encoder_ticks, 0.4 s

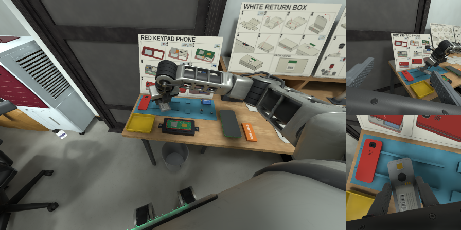R joints 65 32 -72 103 -133 87 64, 512 -112 870, 42 0 -91, 1 -100 0, 47. L joints 7 37 30 117 -74 73 -47, 428 281 1085, 59 -80 -7, -80 -58 -13, 110. Torso joints 379. Base. Camera 113 -25 1248, 61 -21 -77, -33 -95 0
2783,2416,1228,3216,539,3039,2775,47,2128,2469,2385,3374,1208,2877,1512,110,379,0,0,2048

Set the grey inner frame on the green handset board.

2768,2516,1235,3322,606,2963,2604,45,2128,2469,2385,3375,1207,2876,1513,110,379,0,0,2048
